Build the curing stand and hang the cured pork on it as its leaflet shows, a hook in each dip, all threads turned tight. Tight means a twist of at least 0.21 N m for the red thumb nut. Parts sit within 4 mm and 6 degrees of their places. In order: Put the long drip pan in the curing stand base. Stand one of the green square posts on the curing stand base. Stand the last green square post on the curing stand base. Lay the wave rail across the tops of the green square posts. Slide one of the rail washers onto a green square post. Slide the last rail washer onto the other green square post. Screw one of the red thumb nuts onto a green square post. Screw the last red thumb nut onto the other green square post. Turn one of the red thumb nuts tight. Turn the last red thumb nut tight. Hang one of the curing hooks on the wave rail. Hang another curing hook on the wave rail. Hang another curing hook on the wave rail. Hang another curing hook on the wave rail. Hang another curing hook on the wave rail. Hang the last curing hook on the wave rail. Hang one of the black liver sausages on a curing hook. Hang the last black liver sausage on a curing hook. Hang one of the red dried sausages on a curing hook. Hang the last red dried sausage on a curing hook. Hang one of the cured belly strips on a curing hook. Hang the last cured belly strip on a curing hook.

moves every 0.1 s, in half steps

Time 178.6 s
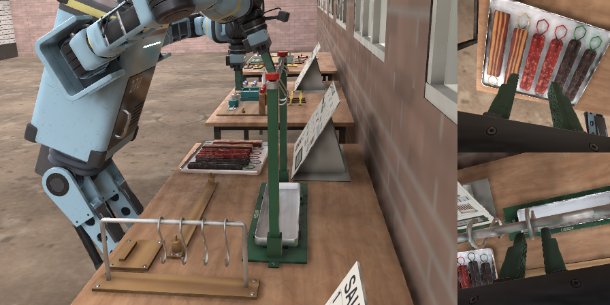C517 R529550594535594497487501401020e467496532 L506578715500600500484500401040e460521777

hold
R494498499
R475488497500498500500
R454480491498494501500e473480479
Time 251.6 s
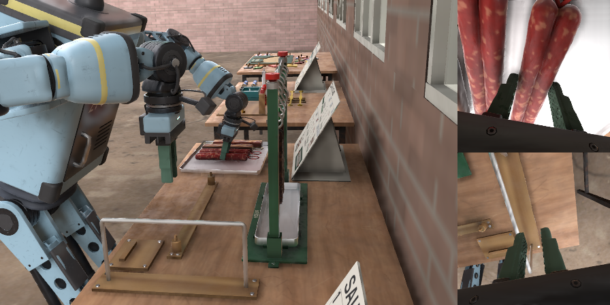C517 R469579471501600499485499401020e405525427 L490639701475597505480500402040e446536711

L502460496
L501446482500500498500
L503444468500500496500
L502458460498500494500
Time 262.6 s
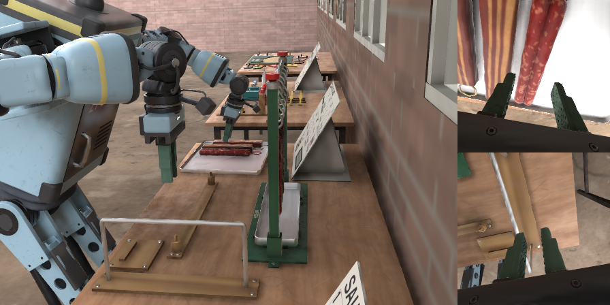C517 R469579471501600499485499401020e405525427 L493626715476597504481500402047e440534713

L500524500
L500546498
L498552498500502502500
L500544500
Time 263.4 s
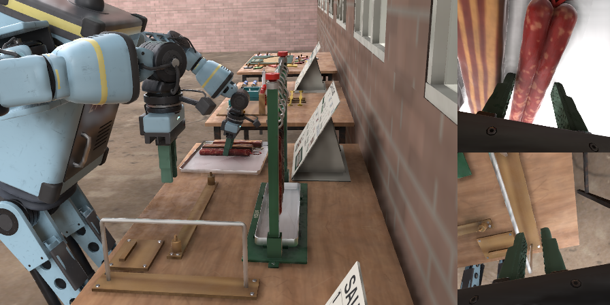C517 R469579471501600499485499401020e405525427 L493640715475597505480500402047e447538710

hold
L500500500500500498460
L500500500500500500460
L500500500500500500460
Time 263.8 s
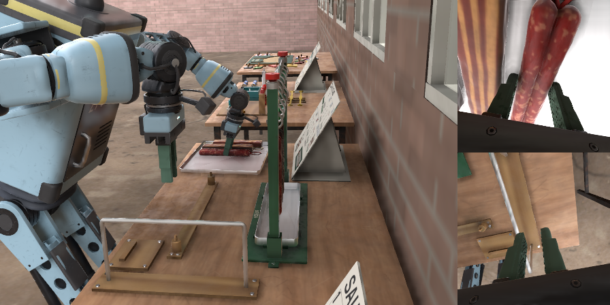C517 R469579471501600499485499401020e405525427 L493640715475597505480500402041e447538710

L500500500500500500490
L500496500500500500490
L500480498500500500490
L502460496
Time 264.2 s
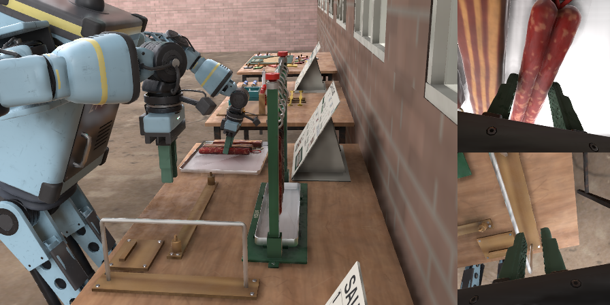C517 R469579471501600499485499401020e405525427 L493637715476597505480500402040e446537711

L503446482500500494500
L503444468498500488500
L504456462497500484500
L504474462497498486500
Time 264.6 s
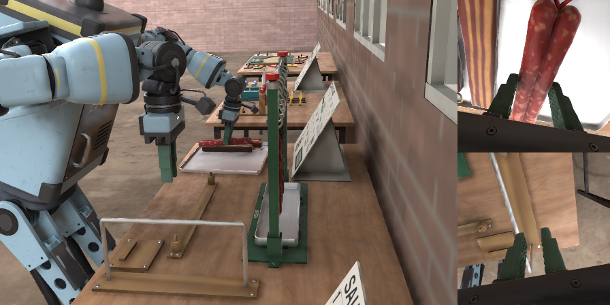C517 R469579471501600499485499401020e405525427 L493628709483599504480500402040e437534714

L503488476
L500496492500500498500
hold
hold
hold
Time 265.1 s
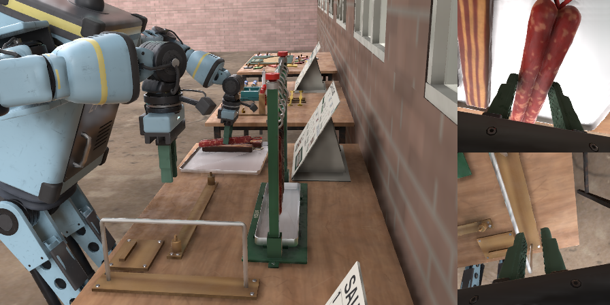C517 R469579471501600499485499401020e405525427 L493626706487599503480500402040e435533715

hold
L503488474498500490500
L506478448497500480500
L507466426497500472500
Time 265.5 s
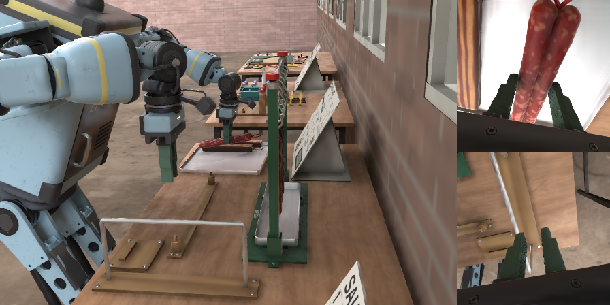C517 R469579471501600499485499401020e405525427 L494623699496600502480501402040e431533716

L510462409495498466500
L514462401492498464500e464500504
L516468401492500464500e476504501
L520472401492500464500e492504498
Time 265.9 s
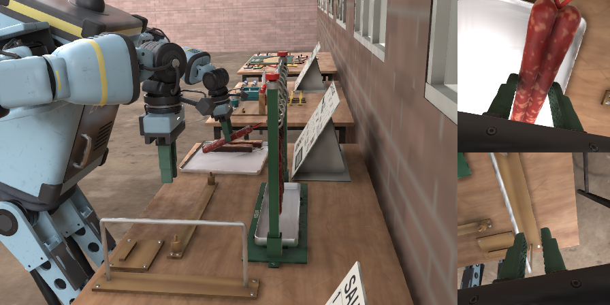C517 R469578471501600499485499401020e405526427 L497615678523597497482502402040e424532717

L524476401492500462500e512502497
L528482401494500462500
L530488401494500464500
L534488400492500464500
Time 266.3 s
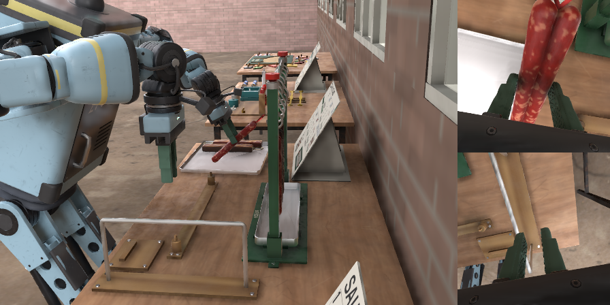C517 R469579471501600499485499401020e405526427 L502612656548588493482502402040e431533716

L534490400492500462500
L534488400492500462500e595514466
L532486401492500462500
L530478403492500462500
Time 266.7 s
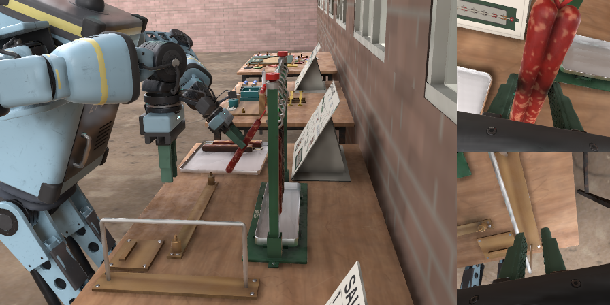C517 R469579471501600499485499401020e405526427 L509610635570571489483502401040e450536709

L524476401492498464500
L522470401492498462500e591544430
L518464401492500462500e585546422
L514460405492500464500e573546419
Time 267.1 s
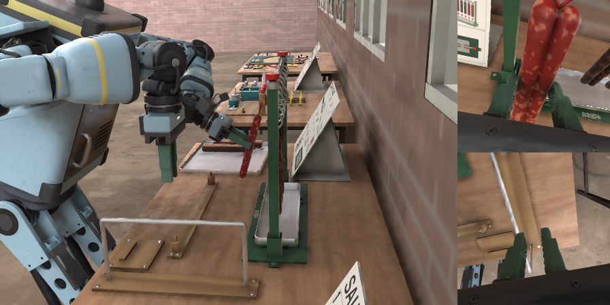C517 R469579471500600499485499401020e405525427 L513603614586549486484501401040e469545694

L514458407494500464500e564546413
L528458413495500466500e557536416
L539466422495500472500e547524424
L548478448497500482500e530508451
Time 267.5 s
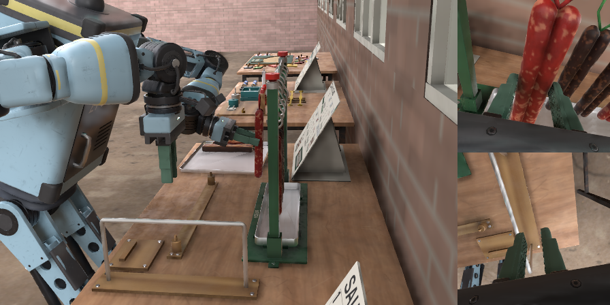C517 R469579471500600499485499401020e405526427 L519595596595528485484500401040e481553676

L549490474e515496477
L532498493500500498500e506494494
hold
hold
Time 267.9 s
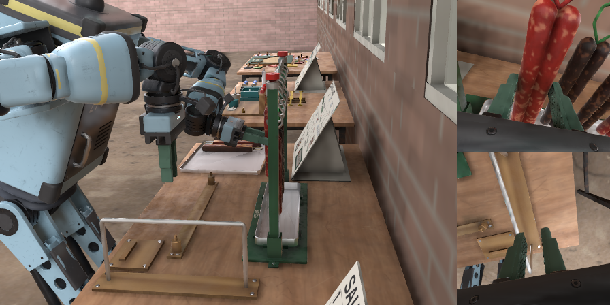C517 R469578471501600499485499401020e405525427 L525594594595526485485500401040e484553673

hold
hold
hold
L498500502
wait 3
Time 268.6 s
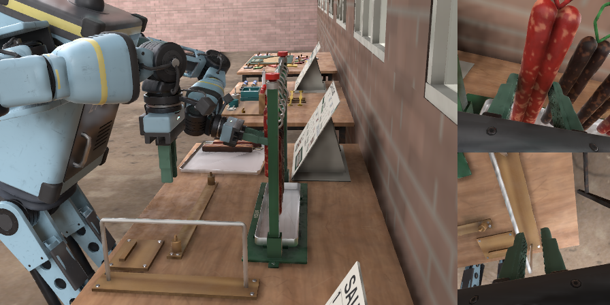C517 R469579471501600499485499401020e405525427 L525594594595526485485500401040e483553673

L516500501
L530502503
L536502500500500502500
L532504497
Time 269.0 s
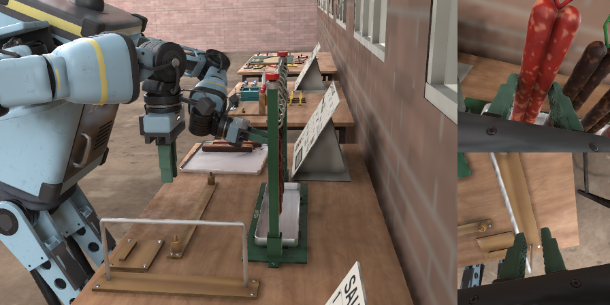C517 R469579471501600499485499401020e405525427 L530595594595527486485500401040e483552673

L524510495e506496494
L514522497e504504492
L506528500e500512492
L502530500e498514494
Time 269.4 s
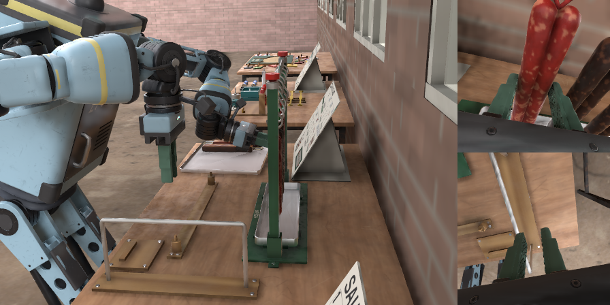C517 R469578471501600499485499401020e405525427 L534599594595527485485500401040e484553672

L500518500
hold
hold
hold
L500500500500500500510
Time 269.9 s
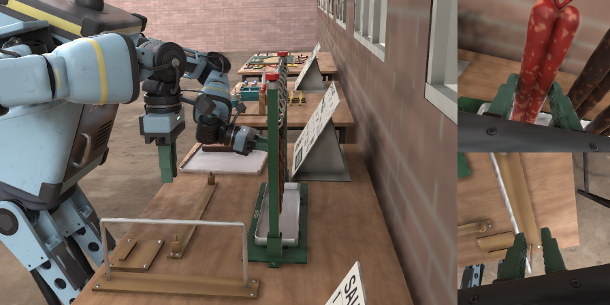C517 R469579471501600499485499401020e405525427 L534601594595527485485500401040e484554671

hold
hold
hold
L494500500
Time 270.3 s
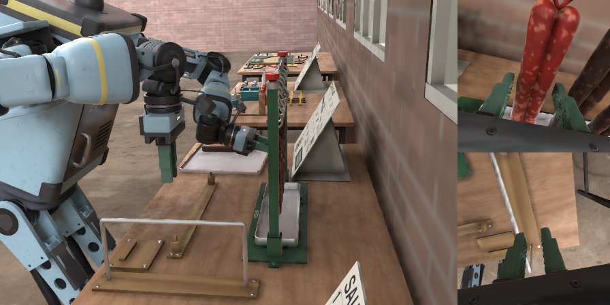C517 R469579471501600499485499401020e405525427 L534601594595527485485500401050e484554671

L472498505
L447496514
L438498539502500510500e480492541
L443504566503500520500e469472565
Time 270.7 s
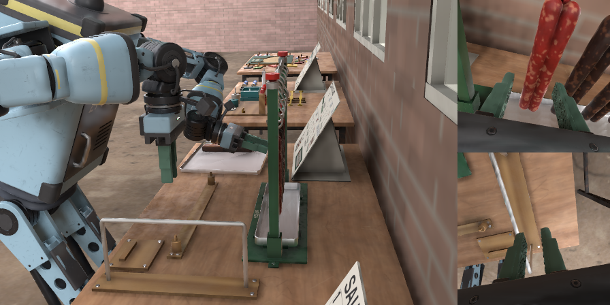C517 R469579471501600499485500401020e405525427 L523601600594532485484500401050e481555676

L460508588505500528500e452456586
L476514601507500532500e436446597
L483516609508500536500e422440595
L481518611506500538500e410442590
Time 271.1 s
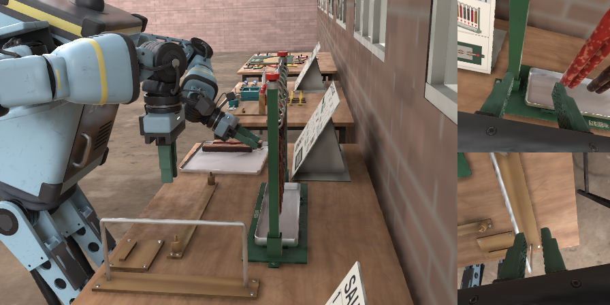C517 R469579471501600499485500401020e405525427 L517604622583554487484502401050e468544696

L481514609506500536500e403446578
L479516609508500536500
L479514609508500536500
L479516609508500538500
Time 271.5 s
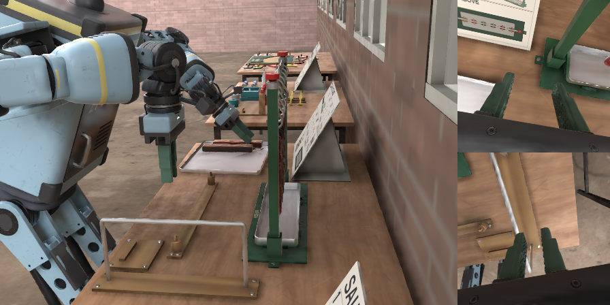C517 R469579471501600499485500401020e405525427 L513607645566575491484502401050e447534711

L478514607506500538500
L476512607506500536500
L475512609506500536500
L477512609508500538500
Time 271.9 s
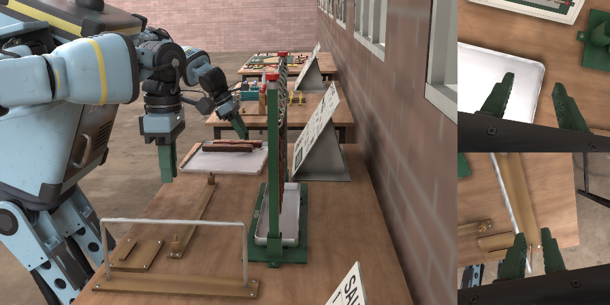C517 R469579471501600499485499401020e405525427 L508610668544589494483501401050e429533716

L474512607508502538500
L474512605506502538500
L474512607506500538500
L474510607506500538500
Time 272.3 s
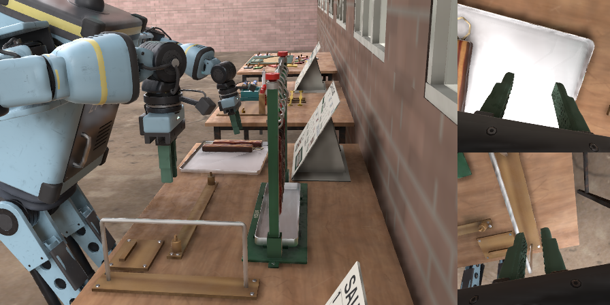C517 R469579471501600499485499401020e405525427 L504612692519598498482501402050e425532717

L474508607506502538500
L474506607506502536500
L474506607508500536500
L476510605508500536500
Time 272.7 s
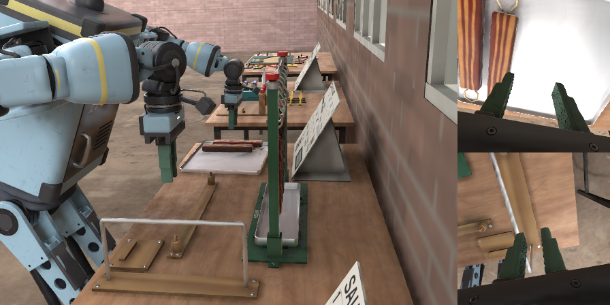C517 R469579471501600499485499401020e405525427 L498613715492600501481500402050e430532716

L478526595505500534500
L481544579505500528500e563504485
L488554551505502516500
L497550524504502506500
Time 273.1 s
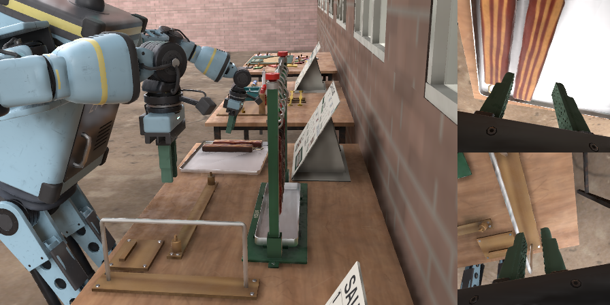C517 R469579471501600499485499401020e405525427 L496623729476597504480499402050e441533713

L496534506
hold
hold
hold
hold
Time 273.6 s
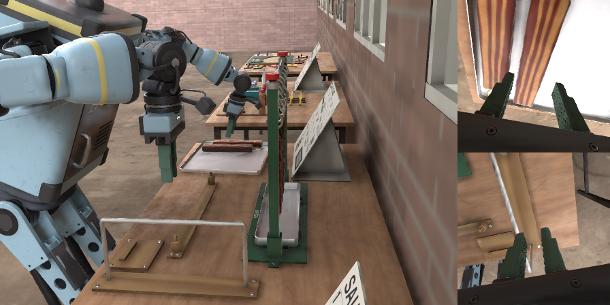C517 R469579471501600499485499401020e405525427 L495626729476597505480500402050e444534712

hold
L502500500
hold
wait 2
L498524500
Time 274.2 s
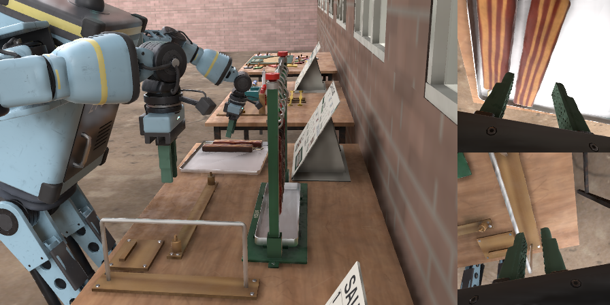C517 R469579471501600499485499401020e405525427 L496626729476597505480500402050e444534712

L498546500
L500550500
L500542500
L500536498
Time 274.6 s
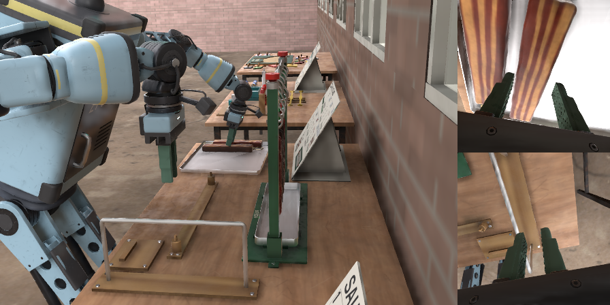C517 R469579471501600499485499401020e405525427 L496635729476597505480500402050e449537710

L500530500500502500500
L500518500
hold
L500500500
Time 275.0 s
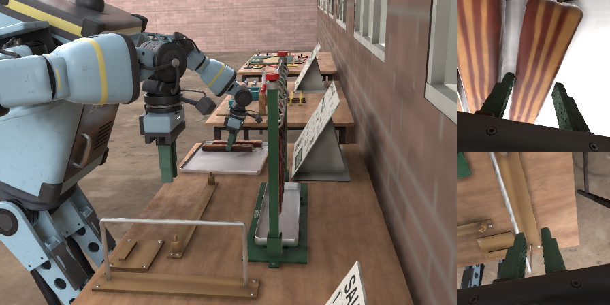C517 R469579471501600499485499401020e405525427 L496639729476597505480500402050e451539708

L500500500500500500460
L500500500500500500460
L500500500500500500460
L500500500500500500490
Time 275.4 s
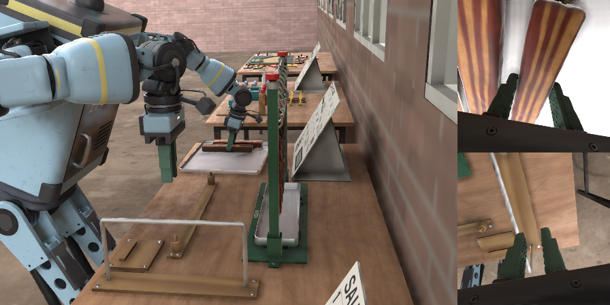C517 R469579471501600499485499401020e405525427 L496639729476597505480500402041e451539708

L500496500500500500490
L500478498500498500490
L502458494500498500490
L503446480500500498500
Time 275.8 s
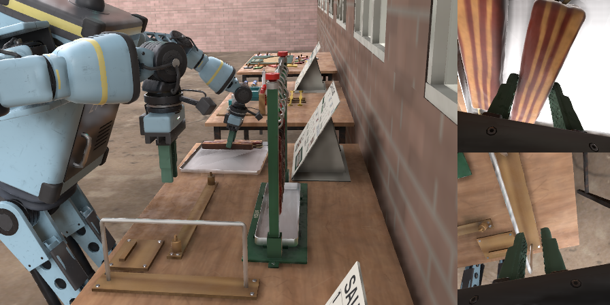C517 R469579471501600499485499401020e405525427 L496635729476597505480500402040e448537710

L503444466500500496500
L502456458500500496500
L500474458498500496500
L501488474
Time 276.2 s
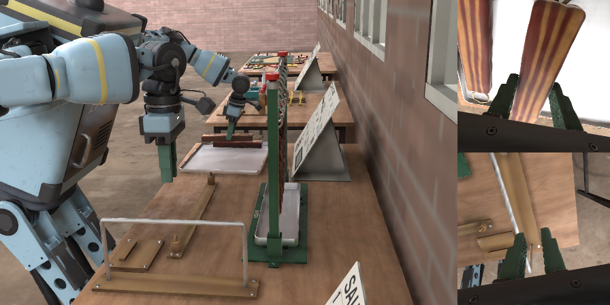C517 R469579471501600499485499401020e405525427 L496626720479598504480500402040e441534713

hold
L502498500500500500500
L500500500
L500498494
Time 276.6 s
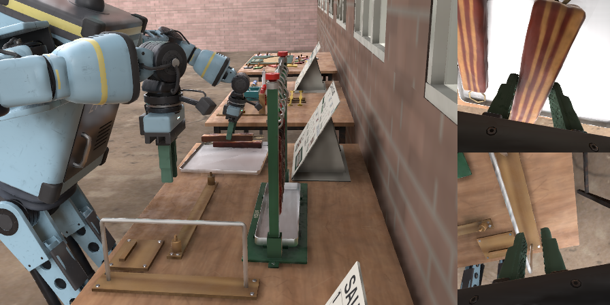C517 R469579471501600499485499401020e405525427 L496626719479598504480500402040e441534713

L501490474500500496500
L504478448500500494500
L503468424500500492500
L502464408498500490500
